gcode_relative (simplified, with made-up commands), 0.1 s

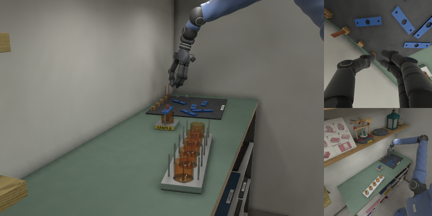R 271 -1049 136, 27 -10 -96, 1 99 -11, 13, tips 0 -18 176, 15 17 178, -15 17 178. Base. Camera 1080 323 415, -46 -85 -25, -88 47 0

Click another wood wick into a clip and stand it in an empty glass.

G91 G1 X-10.8 Y-22.0 Z-0.1 A-0.4 B-0.7 C-0.1 S12.9
